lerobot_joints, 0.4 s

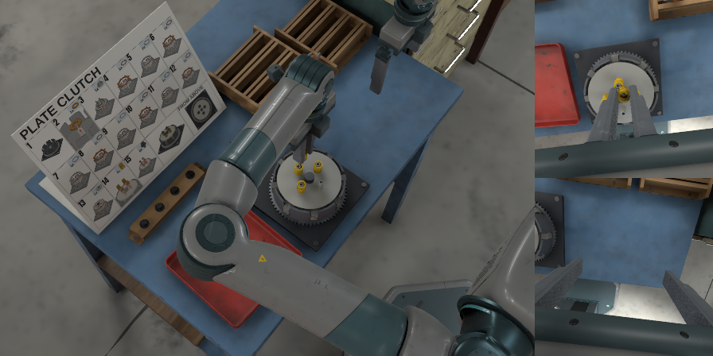R joints 116 49 -102 118 -72 89 -113, 511 -245 979, 0 0 -100, 0 -100 0, 128. L joints 102 19 -94 103 -78 88 84, 550 16 924, -1 0 -100, 1 -100 0, 18. Torso joints 593. Camera 191 574 2140, 28 -34 -90, -77 -63 0
{"right_j1.pos": 116.1, "right_j2.pos": 49.0, "right_j3.pos": -102.3, "right_j4.pos": 118.1, "right_j5.pos": -71.7, "right_j6.pos": 88.9, "right_j7.pos": -112.9, "right_grip.pos": 100, "left_j1.pos": 101.8, "left_j2.pos": 18.8, "left_j3.pos": -93.5, "left_j4.pos": 102.7, "left_j5.pos": -78.5, "left_j6.pos": 87.9, "left_j7.pos": 84.1, "left_grip.pos": 14, "t1.pos": 592.6}

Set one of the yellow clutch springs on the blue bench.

{"right_j1.pos": 116.1, "right_j2.pos": 49.0, "right_j3.pos": -102.3, "right_j4.pos": 118.2, "right_j5.pos": -71.6, "right_j6.pos": 88.9, "right_j7.pos": -112.8, "right_grip.pos": 100, "left_j1.pos": 96.8, "left_j2.pos": 12.6, "left_j3.pos": -97.1, "left_j4.pos": 81.6, "left_j5.pos": -82.6, "left_j6.pos": 85.5, "left_j7.pos": 69.2, "left_grip.pos": 9, "t1.pos": 592.3}
